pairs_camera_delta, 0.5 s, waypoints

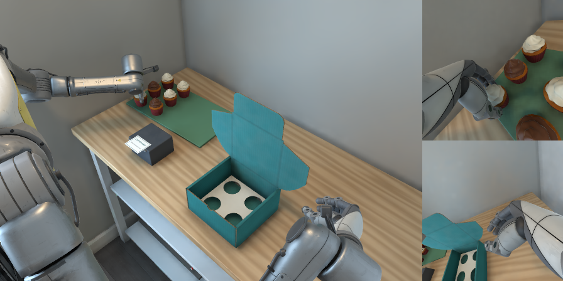R 224 145 801, -41 -10 91, 90 -20 39, 22, tips 15 32 134, 25 69 135, 6 70 135, -11 70 131. L -303 -189 1576, 9 74 66, 44 57 -70, 50, tips 13 -17 134, 25 -83 136, 7 -82 135, -11 -44 65. Base. Camera 966, -3 -74 -67

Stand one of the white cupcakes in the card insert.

R: position x=+0 y=+0 z=+0 grip=+1 thumb thumb_x=+0 thumb_y=+0 thumb_z=+0 index index_x=+0 index_y=-1 index_z=+0 middle middle_x=+0 middle_y=+0 middle_z=+0 ring ring_x=+0 ring_y=+0 ring_z=+0 | L: position x=+4 y=-23 z=-35 rotation rx=+0.2 ry=+5.5 rz=+5.2 grip=-16 thumb thumb_x=+0 thumb_y=-7 thumb_z=-1 index index_x=+0 index_y=+2 index_z=+0 middle middle_x=+0 middle_y=+3 middle_z=-1 ring ring_x=+0 ring_y=-1 ring_z=-1 | base forward=+0 left=+0 turn_left=+0.0
